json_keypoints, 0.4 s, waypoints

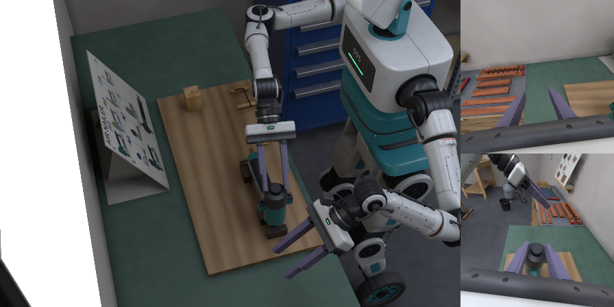R 474 262 219, 15 79 -59, 98 -18 0, 44. L 530 490 234, 77 4 -64, 5 -100 0, 60. Base. Camera 817 1167 1487, -16 -63 -76, -96 27 -3
{"right": {"points": [456.3, 166.4, 289.4, 442.4, 267.4, 218.6, 505.0, 255.9, 218.5]}, "left": {"points": [438.4, 485.1, 310.5, 532.7, 450.2, 233.6, 528.3, 530.5, 233.8]}, "base": [0.0, 0.0, 0.000]}

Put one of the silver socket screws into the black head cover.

{"right": {"points": [447.1, 135.2, 339.3, 441.0, 236.6, 267.9, 502.5, 220.1, 267.7]}, "left": {"points": [421.9, 454.3, 352.2, 507.2, 414.0, 267.8, 510.3, 494.2, 270.9]}, "base": [-0.1, 0.0, 0.000]}
